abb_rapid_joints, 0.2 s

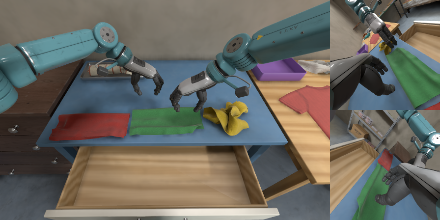R joints 132 20 -145 92 0 31 97, 527 -72 888, -1 4 -100, 8 100 4, 44, tips 15 17 124, 21 76 125, 4 76 125. L joints 100 22 -95 60 124 -60 -58, 612 64 884, 0 -4 -100, -7 100 -4, 44, tips 15 -17 124, 21 -76 125, 4 -77 125. Torso joints 218. Base. Head 0 49. Camera 184 0 1269, 66 0 -75, 0 -100 0
T_ROB_R: MoveAbsJ [132.1,20.0,-145.2,91.7,-0.4,31.4,96.7], vmax, fine, tool0;
T_ROB_R: g_MoveTo 43.9;
T_ROB_R: Set_thumb [15.1,17.3,124.0];
T_ROB_R: Set_index [21.4,76.2,125.0];
T_ROB_R: Set_middle [3.6,76.3,125.2];
T_ROB_L: MoveAbsJ [99.7,21.7,-94.5,59.9,123.6,-60.3,-58.2], vmax, fine, tool0;
T_ROB_L: g_MoveTo 44.2;
T_ROB_L: Set_thumb [15.1,-17.3,124.1];
T_ROB_L: Set_index [21.1,-76.5,125.2];
T_ROB_L: Set_middle [3.9,-76.6,125.3];
Set_torso [218.3];
Set_base [0.0,0.0,0.0];
Set_head [0.1,48.7];

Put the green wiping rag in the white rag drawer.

T_ROB_R: MoveAbsJ [128.4,19.4,-141.6,90.9,-6.5,29.2,101.8], vmax, fine, tool0;
T_ROB_R: g_MoveTo 44.5;
T_ROB_R: Set_thumb [15.2,17.1,124.0];
T_ROB_R: Set_index [21.2,75.8,124.6];
T_ROB_R: Set_middle [3.8,77.0,125.2];
T_ROB_L: MoveAbsJ [98.7,19.5,-95.1,59.6,122.8,-58.3,-57.1], vmax, fine, tool0;
T_ROB_L: g_MoveTo 44.4;
T_ROB_L: Set_thumb [15.2,-17.1,124.1];
T_ROB_L: Set_index [21.0,-76.5,125.2];
Set_base [-0.2,0.0,0.0];
